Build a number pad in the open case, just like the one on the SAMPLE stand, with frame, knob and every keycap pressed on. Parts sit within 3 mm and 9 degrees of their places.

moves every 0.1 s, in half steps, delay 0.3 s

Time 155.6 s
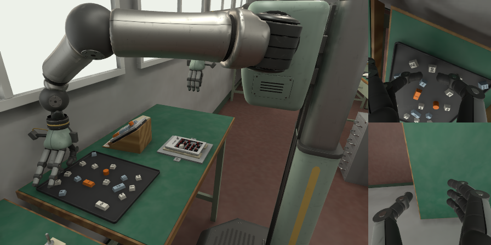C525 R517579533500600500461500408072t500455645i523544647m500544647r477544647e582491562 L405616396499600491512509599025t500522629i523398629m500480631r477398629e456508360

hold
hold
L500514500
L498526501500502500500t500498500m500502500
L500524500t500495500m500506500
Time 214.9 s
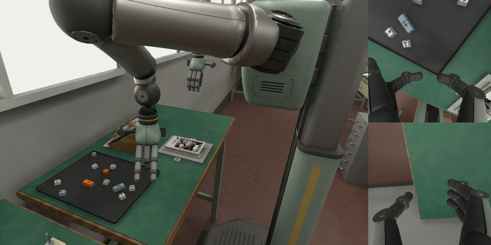C525 R517579533500600500461500408072t500455645i523544647m500544647r477544647e582490562 L472610395501600492495508600025t500522629i523398630m500480631r477398629e461499342

L481518471498490501500e510526475
L492510488e503520492
hold
L502500499
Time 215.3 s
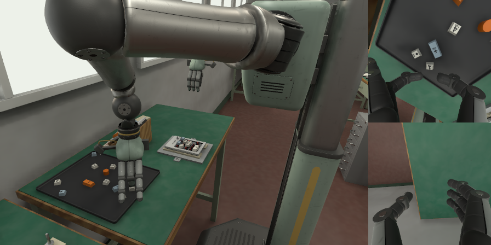C525 R517579533500600500461500408072t500455645i523544647m500544647r477544647e582491562 L462615381502600492482509598025t500522629i523398630m500480631r477398629e467503327

hold
L502500499
L502512499
L503522501501498502500t500497500m500502500
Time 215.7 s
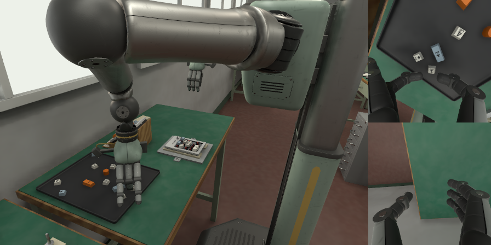C525 R517579533500600500461500408072t500455645i523544647m500544647r477544647e582490562 L461616380502600491481509598025t500522629i523398630m500480631r477398629e468506325

L503522501t500494500m500505500
L502514499
L502506499m500505500
Lt500497500m500505500
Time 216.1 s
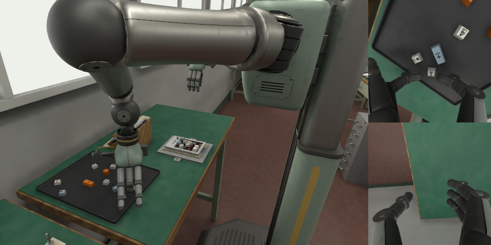C525 R517579533500600500461500408072t500455645i523544647m500544647r477544647e582490562 L461619381502600491480509598023t500521629i523398630m500481631r477398629e467507326

L502500499t500497500m500505500
Lt500497500m500505500
Lt500496500m500505500
Lt500500499m500502499
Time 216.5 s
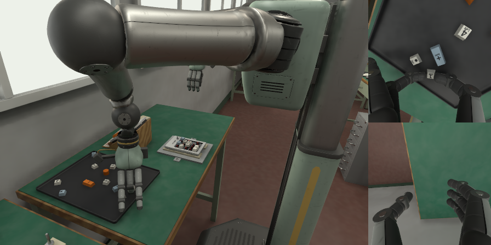C525 R517579533500600500461500408072t500455645i523544647m500544647r477544647e582490562 L461620381501600491480509598012t500517629i523398630m500487631r477398629e467508326

Lt500498498i500501501m500505497r500503503
Li500504504m500505496r500505504
Lt500496498i500506505m500506497r500506505
Lt500495498i500508506m500507497r500506505
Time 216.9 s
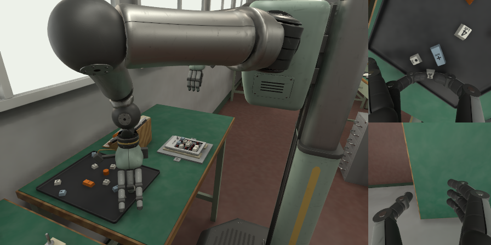C525 R517579533500600500461500408072t500455645i523544647m500544647r477544647e582490562 L461620381501600491480509598009t500516630i523398630m500489631r477398629e467508326

L502498499i500506505r500506505
L502496499i500507505r500507505
L503488501500498500500i500507504r500507505
L504474505500496500500i500505504r500507504
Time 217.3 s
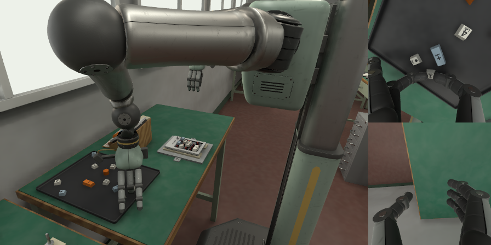C525 R517579533500600500461500408072t500455645i523544647m500544647r477544647e582490562 L461620381501600491480509598009t500516629i523403634m500489631r477403634e467508326

L518462518500474500500i500506504m500507496r500507504
L536452538500438500500i500507504r500507504
L549452554500414500500i500503502r500507504e484482535
L558462563500408500500e478482546
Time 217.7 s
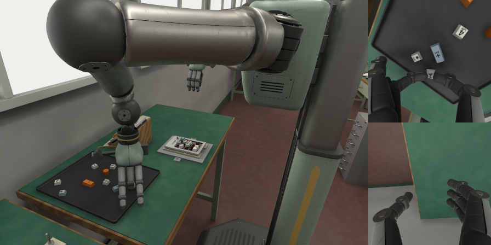C525 R517579533500600500461500408072t500455645i523544647m500544647r477544647e582490562 L462617382502600492476509597009t500516630i523411640m500489631r477412640e467507325

L562472568500406500500i500501500r500504502
L563480569500406500500i500500499
L565488568500406500500
L563492569501406502500i500503501r500502500e477510562
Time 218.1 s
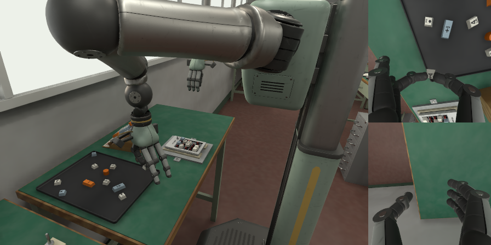C525 R517579533500600500461500408072t500455645i523544647m500544647r477544647e582490562 L473607394506600494424508565009t500516630i523415642m500489631r477419644e464503332

L566496570503404501500i500506503e480508568
L566498570503404501500
L563500569502404499500
L566504570502406499500
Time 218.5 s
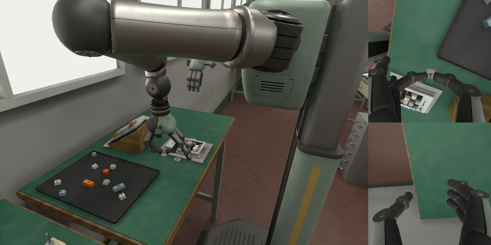C525 R517579533500600500461500408072t500455645i523544647m500544647r477544647e582490562 L487605409508600500400508500009t500516630i523417643m500489631r477422645e459505345

L561510566500410500500
Re498500501 L556514559501416502500e500518600
L543516548503432501500e506498584
L528518526502454499500e507494559
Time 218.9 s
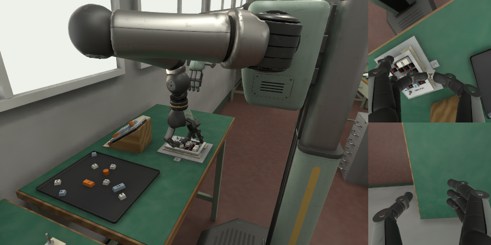C525 R517579533500600500461500408072t500455645i523544647m500544647r477544647e582490562 L501606425507600505424508436009t500516630i523422645m500489631r477422645e456509363

L513514509502474499500e503500525
L503506501502488499500
hold
hold
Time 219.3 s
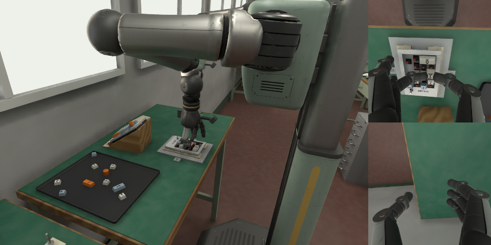C525 R517579534500600500461500408072t500455645i523544647m500544647r477544647e582490562 L509610434504600507459508409009t500516630i523422645m500489631r477422645e457510382

hold
L503506496
L501514493
L501516493
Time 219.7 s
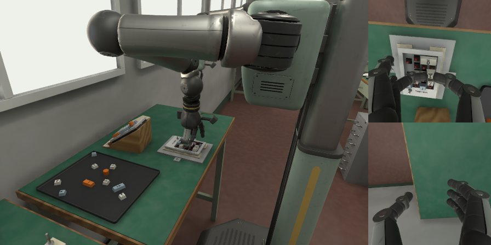C525 R517579533500600500461500408072t500455645i523544647m500544647r477544647e582490562 L508610434504600508462509408009t500516630i523422645m500489631r477422645e457510383

L500514496t500497498m500505497
L501510497t500499499m500502499
Lt500501500m500499500
hold
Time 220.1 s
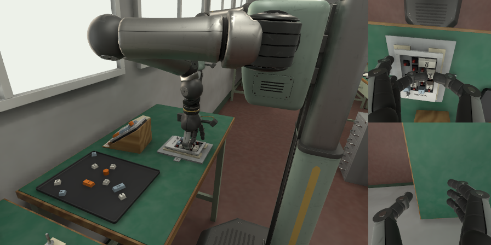C525 R517579534500600500461500408072t500455645i523544647m500544647r477544647e582491562 L509613433504600508462509408009t500516630i523422645m500489631r477422645e457512382

Lt500502500m500498500
Lt500503500i500490495m500495500r500490495
Lt500502500i500485491r500486493
L501492497i500481488r500482490
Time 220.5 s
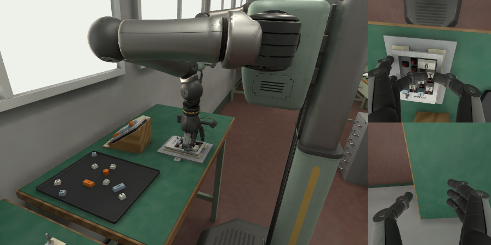C525 R517579534500600500461500408072t500455645i523544647m500544647r477544647e582491562 L509614434504600508462509408010t500516629i523422645m500489631r477422645e457513382

L502484499t500496500i500483488m500503500r500482488
L503482501496500502500t500493500m500505500
L503486501493500504500i500494495m500505500
L503492501m500506499
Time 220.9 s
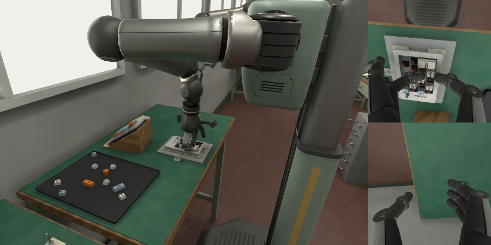C525 R517579534500600500461500408072t500455645i523544647m500544647r477544647e582491562 L508613433504600508462509408016t500518629i523406636m500484631r477406637e457513382

Lt500496499m500506499
Lt500496500m500505500
Lt500496499m500504500
Lt500496499
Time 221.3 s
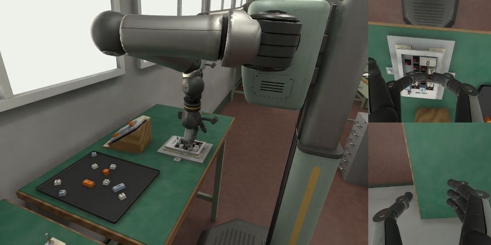C525 R517579534500600500461500408072t500455645i523544647m500544647r477544647e582491562 L509611434502600505462505408003t500512630i523398630m500491631r477398629e457510386

Lt500499499m500502499
L502502499t500498499i500501501m500504498r500503502
L502508499i500503503r500505504
L503514496i500504503r500506505
L503516496t500498498i500504503r500506504
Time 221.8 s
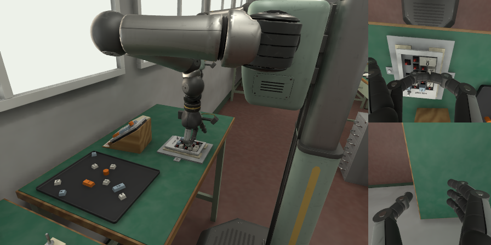C525 R517579534500600500461500408072t500455645i523544647m500544647r477544647e582490562 L509611434502600505462505408000t500509629i523398630m500494631r477397629e457510386

L501516497i500503502r500506504
L501516497i500505504r500505504
L501516497t500497499i500506504m500506497r500503503
L499514498i500507505r500506504
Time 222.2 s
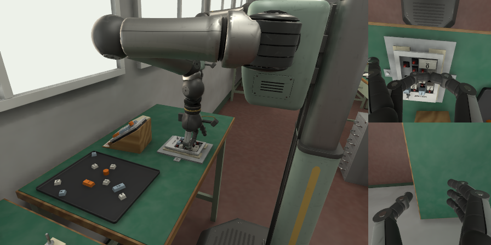C525 R517579534500600500461500408072t500455645i523544647m500544647r477544647e582491562 L509613434502600505461505408000t500509629i523402633m500495631r477403634e457513386

Li500507504r500507504
Li500507504r500506504
Li500507504r500507504
L495504489t500499501i500503502m500504499r500503502
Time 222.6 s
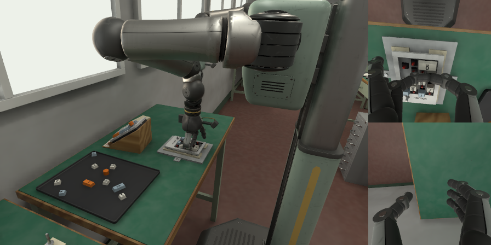C525 R517579533500600500461500408072t500455645i523544647m500544647r477544647e582490562 L509615434502600505461505408000t500508627i523408638m500495629r477409638e457514386

L482488478t500505502i500493496m500496501r500494496
L462478454500506500500t500512503i500485490m500488501r500487491
L443472430502514499500t500513501i500486490m500485501r500487491e491462386
L432476411502518499500t500510501i500488491r500487490
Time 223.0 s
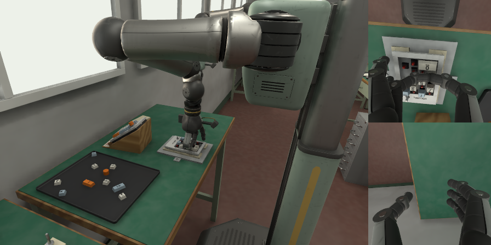C525 R517579534500600500461500408072t500455645i523544647m500544647r477544647e582491562 L509614434502600505462505408000t500508627i523416642m500495629r477417643e457514386

L429484410502518499500t500506500
L426492409500520500500
L425496410500520500500
L426500412501520497500
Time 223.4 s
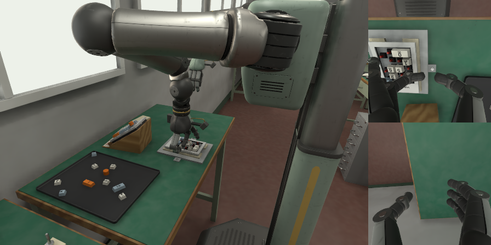C525 R517579533500600500461500408072t500455645i523544647m500544647r477544647e582490562 L497610420503600505454506412019t500519629i523401632m500482630r477403634e456507363

L425502410501520497500e554496387
L426506409500520500500e553496407
L426508412500520500500
L430512416500518500500
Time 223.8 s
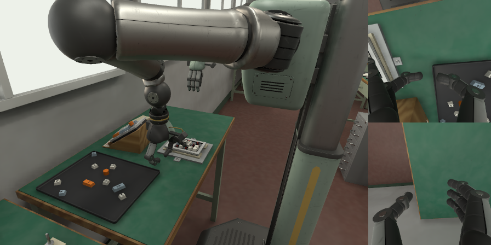C525 R517579533500600500461500408072t500455645i523544647m500544647r477544647e582490562 L481609401505600506441508419025t500522629i523397629m500480631r477398630e464506332

L436516424500516500500
L451520441500514500500
L470520461500510500500
L484516481500506500500e502514495
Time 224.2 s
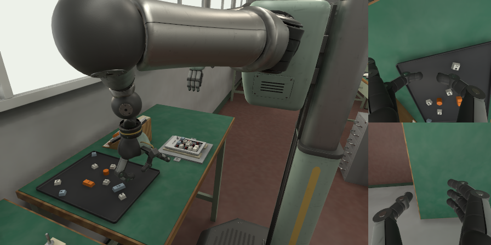C525 R517579533500600500461500408072t500455645i523544647m500544647r477544647e582491562 L464611382506600506431509429025t500522629i523397629m500480631r477398629e476507314

hold
L502500499
L503498501499500503500
hold
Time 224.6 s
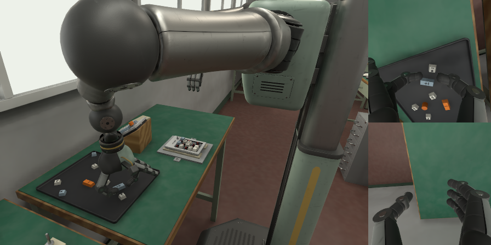C525 R517579533500600500461500408072t500455645i523544647m500544647r477544647e582490562 L456615373507600506425510434025t500522629i523397629m500480631r477398629e479510309

hold
L502510499
L504522498t500497500m500502500
L504522498t500493500m500505500
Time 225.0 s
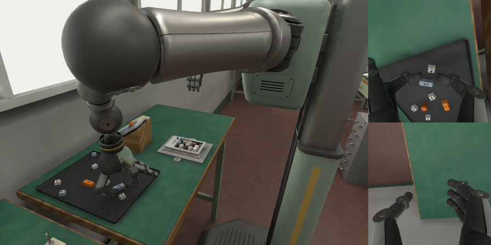C525 R517579533500600500461500408072t500455645i523544647m500544647r477544647e582490562 L456615373507600506425509434025t500522629i523397629m500480631r477398629e479510309

L502516499t500494500
Lm500505500
Lt500497500m500505500
Lm500505500
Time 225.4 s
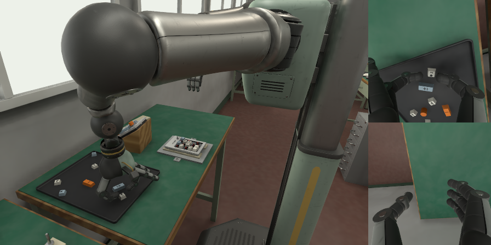C525 R517579533500600500461500408072t500455645i523544647m500544647r477544647e582490562 L457619372507600506425509434021t500520629i523397629m500481631r477398629e478511310

Lt500497500m500505500
Lt500496500m500505500
Lt500501500m500501500
L502500499t500499498i500501501m500504497r500501501
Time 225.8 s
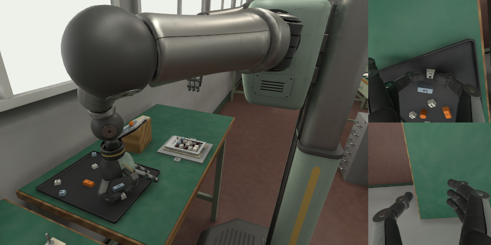C525 R517579533500600500461500408072t500455645i523544647m500544647r477544647e582490562 L457620372507600506425509434011t500516629i523397629m500487631r477398629e478512310

Lt500497497i500505504m500507496r500505504
Li500506505m500506496r500506505
Lt500496498i500506505m500507497r500506505
L502498499i500506505r500506505
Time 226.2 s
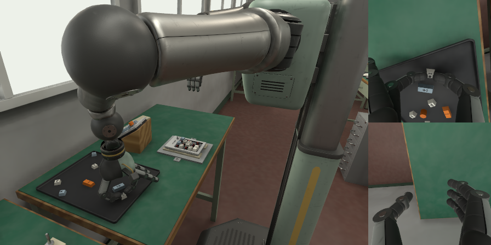C525 R517579533500600500461500408072t500455645i523544647m500544647r477544647e582490562 L457620372507600506425509434009t500515629i523397629m500489631r477398630e478512310

L502496499i500506505r500507505
L505486502i500507505r500507505
L508472507500498500500r500507504
L524458526500494500500r500507504
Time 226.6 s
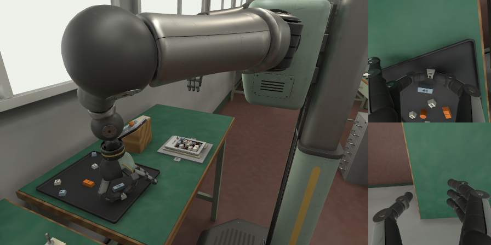C525 R517579533500600500461500408072t500455645i523544647m500544647r477544647e582490562 L457620372507600506425509434009t500515629i523404635m500489631r477405635e478512310

L551450553500490500500i500504502m500507496r500507504
L568452576500486500500i500504502r500507504
L574464584500484500500i500504502r500506503e457480557
L577476585500484500500i500505503
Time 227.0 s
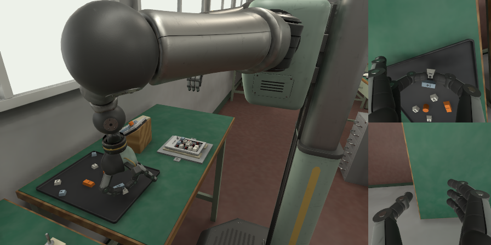C525 R517579533500600500461500408072t500455645i523544647m500544647r477544647e582490562 L459615375507600506426509433009t500515629i523411640m500489631r477413641e479510310

L578482586500482500500
L582486589500482500500i500504502r500502501
L581490587500484500500
L579494588502484499500e455500631
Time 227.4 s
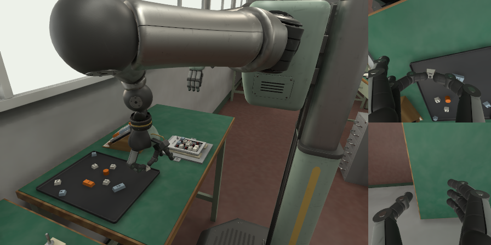C525 R517579533500600500461500408072t500455645i523544647m500544647r477544647e582491562 L474607392505600507434508425008t500515629i523415642m500489631r477420644e470507320

L579498588502482499500i500501500e464498640
L581502587502482499500
L581504587502484499500i500502501
L575508581500484500500
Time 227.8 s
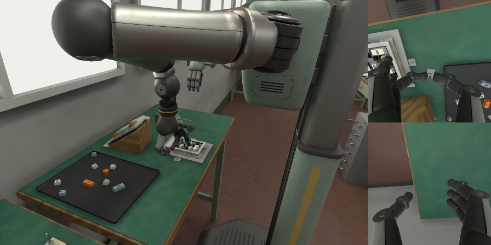C525 R517579533500600500461500408072t500455645i523544647m500544647r477544647e582491562 L492605412504600507444508417008t500515629i523420644m500489631r477422645e459506346

L568512576500486500500
L556516559502488499500e517520599
L535518536503492501500e514516560
L517514516503496501500e506514526
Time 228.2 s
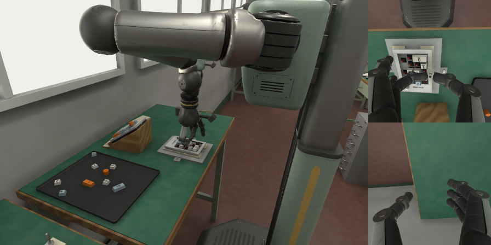C525 R517579534500600500461500408072t500455645i523544647m500544647r477544647e582490562 L509606431504600507455508411008t500515629i523421645m500489631r477422645e456509379

L506506504e501506506
hold
hold
hold
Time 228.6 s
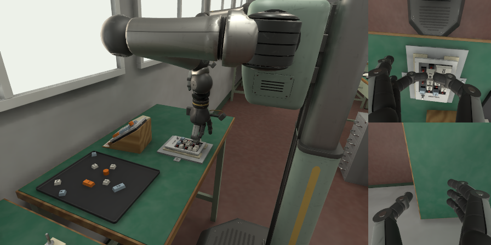C525 R517579534500600500461500408072t500455645i523544647m500544647r477544647e582490562 L517609441503600508461508408008t500515629i523422645m500489631r477422645e460512395

L500504496
L500510496
L500514496
L500514496t500497498m500505497
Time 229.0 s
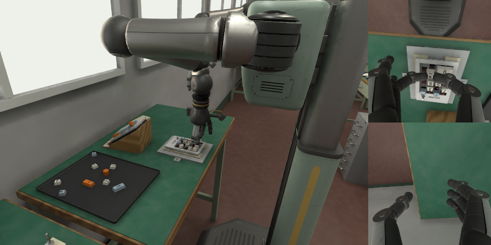C525 R517579534500600500461500408072t500455645i523544647m500544647r477544647e582491562 L517610441503600508461509408008t500515629i523422645m500489631r477422645e460512395

L501510497t500499499m500502499
Lt500501500m500499500
hold
Lt500502500m500498500
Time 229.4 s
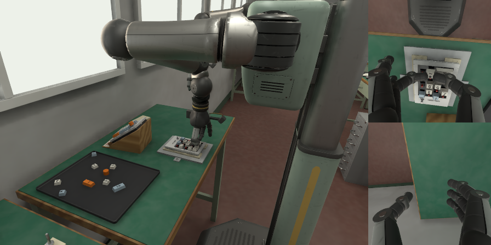C525 R517579534500600500461500408072t500455645i523544647m500544647r477544647e582491562 L517612440503600508461509408008t500515629i523422645m500489631r477422645e460515395

Lt500503500i500490495m500495500r500490495
L501498497t500502500i500486492r500485491
L501494497t500501500i500483489r500484491
L501490497t500497500i500483487m500503500r500483487
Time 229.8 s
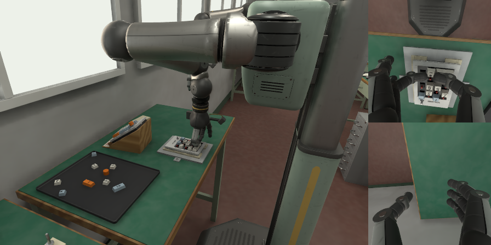C525 R517579534500600500461500408072t500455645i523544647m500544647r477544647e582491562 L517613440503600508461509408010t500516629i523422645m500488631r477422645e460515395

L502488499496498502500t500494500m500506500e505482515
L504488500493498504500e511470532
Lt500495500m500506500
Lt500496500m500506500
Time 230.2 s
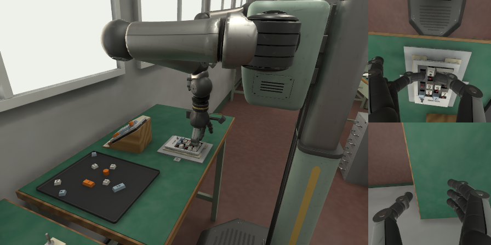C525 R517579534500600500461500408072t500455645i523544647m500544647r477544647e582491562 L517612440503600508461509408015t500518629i523405635m500485631r477404635e460514395

L501500497t500497500m500506500
Lt500496499
Lt500496499m500502499
L502504499t500498499
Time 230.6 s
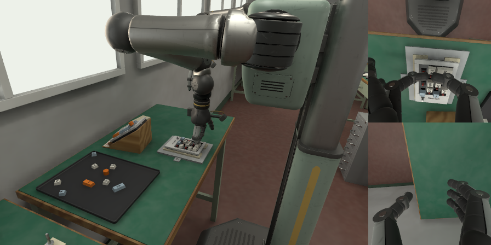C525 R517579534500600500461500408072t500455645i523544647m500544647r477544647e582490562 L517611441502600505462505408002t500512629i523398629m500492631r477402633e461511399

L504510498t500499498i500502502m500504497r500497497
L503514496i500503503r500499499
L501516497t500499499i500504504r500501500
L499518498i500506505m500504498
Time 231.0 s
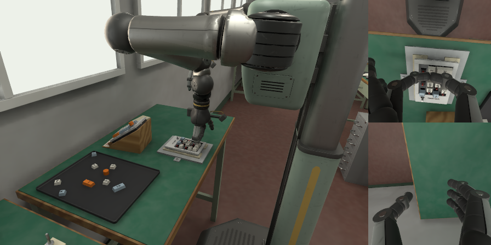C525 R517579534500600500461500408072t500455645i523544647m500544647r477544647e582490562 L517611441502600505462505408000t500509629i523398629m500494631r477402633e461511399

L501516497i500506505r500499500
L501514497t500497499i500505504m500506497r500498499
Li500507505r500501500
Li500507505r500504503
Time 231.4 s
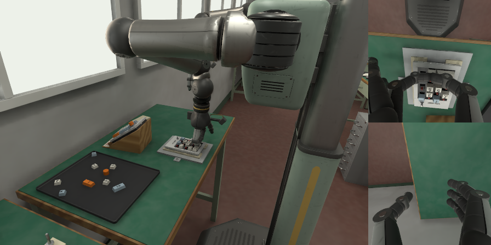C525 R517579534500600500461500408072t500455645i523544647m500544647r477544647e582490562 L517614441502600505461505408000t500509628i523401633m500496630r477406636e461513399

Li500507504r500505503
L499508494i500505503r500501500
L492498479t500501501i500499499m500501500r500496497
L481484456499502498500t500508503i500490493m500491502r500492494
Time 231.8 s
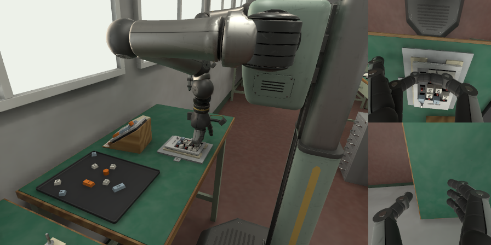C525 R517579534500600500461500408072t500455645i523544647m500544647r477544647e582490562 L517615441502600505461505408000t500509626i523408637m500496629r477407637e461514399

L460478428499506498500t500513503i500487491m500485501r500485488
L442476408502508499500t500512501i500487490m500486501
L427480402502508499500r500490492e483468343
L420486405500508500500t500504500
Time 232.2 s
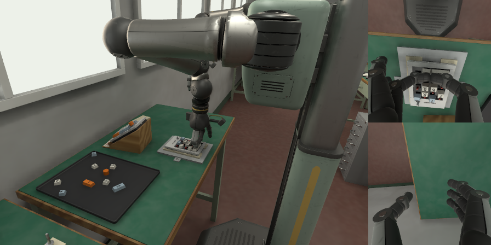C525 R517579534500600500461500408072t500455645i523544647m500544647r477544647e582490562 L515613437502600505461505408000t500511628i523410639m500494630r477410640e459513394

L414492420500508500500i500497497m500498500r500494495
L405494429500508500500i500497497r500497497
L397496439500510500500
L392498448499510498500
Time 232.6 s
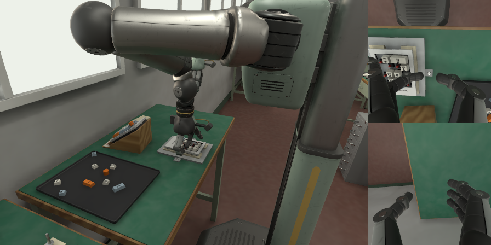C525 R517578533500600500461500408072t500455645i523544647m500544647r477544647e582490562 L500609417503600506455506411023t500521629i523400631m500481631r477400632e456507362

L388500462500508500500r500497497
L383502475502508499500e515492471
L381504489502510499500e501490502
L379506499500510500500
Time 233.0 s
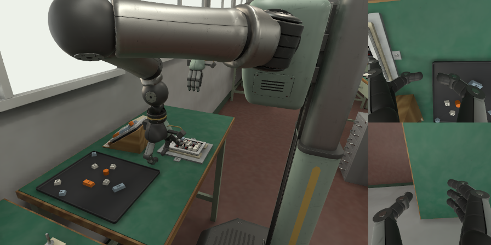C525 R517579533500600500461500408072t500455645i523544647m500544647r477544647e582490562 L481609405503600506450507414025t500522629i523400631m500480631r477400631e463505335

L384508513500508500500
L386510522501508502500
L399512530501508502500
L413514532501506502500e477506571
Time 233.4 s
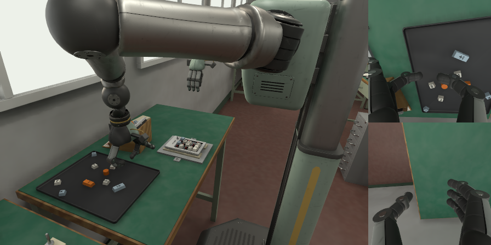C525 R517579533500600500461500408072t500455645i523544647m500544647r477544647e582490562 L451610400505600507444508418025t500522629i523400631m500480631r477400631e464504332

L439516525501504502500
L464512518501504502500
L486508507
hold
